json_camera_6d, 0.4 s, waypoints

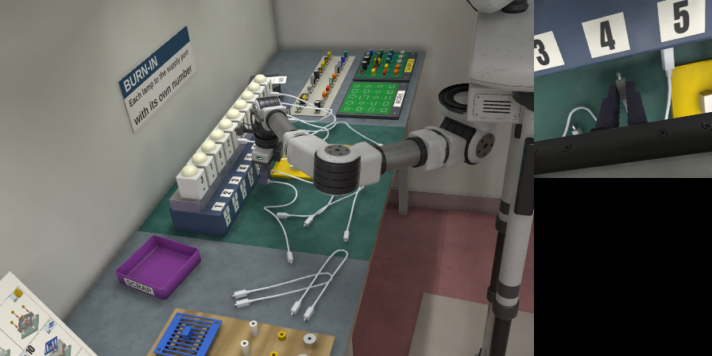R -6 1 1582, -3 80 60, 31 -56 77, 11. Base. Camera 926, -13 -82 -56
{"arm": {"position": [-0.006, 0.001, 1.582], "rotation": [-0.950, -0.213, 0.230, 0.312, -0.562, 0.766], "gripper": 0.011}, "base": [0.000, 0.000, 0.000]}

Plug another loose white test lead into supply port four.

{"arm": {"position": [-0.006, 0.005, 1.586], "rotation": [-0.948, -0.220, 0.232, 0.317, -0.560, 0.765], "gripper": 0.000}, "base": [0.000, 0.000, 0.000]}
